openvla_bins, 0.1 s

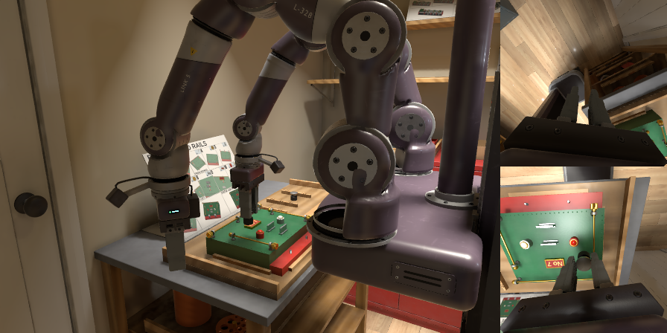R -3 117 959, 2 97 25, -42 23 -88, 29. L -132 165 650, 3 97 24, -29 -22 93, 22. Base. Camera 494, -3 -97 -24

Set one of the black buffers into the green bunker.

129 128 126 128 128 128 0 128 128 128 128 128 128 59 128 128 128
